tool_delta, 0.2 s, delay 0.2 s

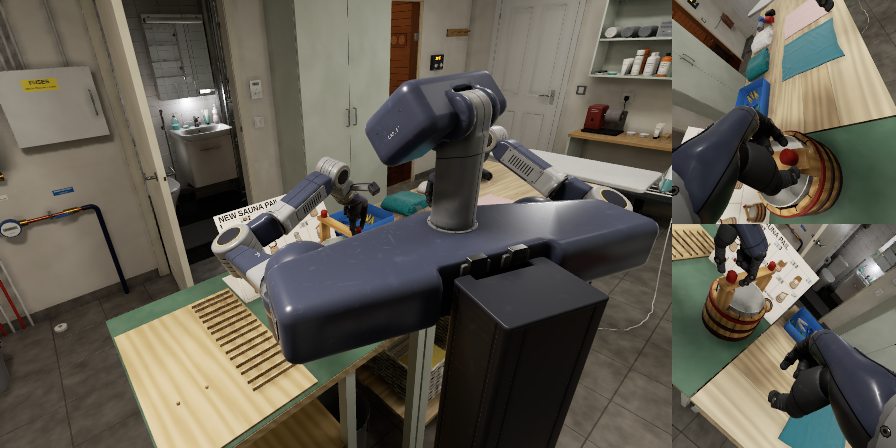R 291 453 1009, 0 100 0, -80 0 60, 19, tips 15 23 125, 15 71 126, 7 43 75, -10 40 66, -21 39 60. L 47 507 977, 0 100 -1, -47 -1 -88, 19, tips 16 -22 124, 15 -70 126, 6 -44 70, -10 -41 63, -21 -39 57. Base. Camera 1645, -2 45 89, 100 4 0

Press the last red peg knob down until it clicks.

R500500500500500500499t500500500i500500500m500500500r500500499l500500500 L500500488502500500501t500500500i500499500m500500503r500500502l500500502 B500500500
